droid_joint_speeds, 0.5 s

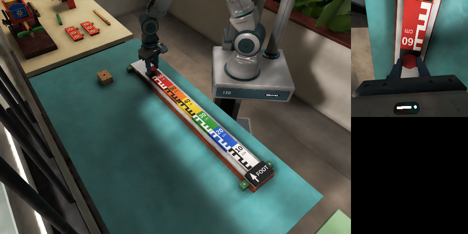R joints 109 26 27 123 -21 36 -122, 87 -412 68, -2 0 -100, 82 -57 -1, 36. Torso joints 525. Base. Camera 998 -218 785, -65 -6 -75, -9 100 -1

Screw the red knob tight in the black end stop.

[-0.42, -0.06, -0.49, 0.00, 0.36, -0.05, 1.78, 1.00, 0.001, 0.000, 0.000, 0.000]
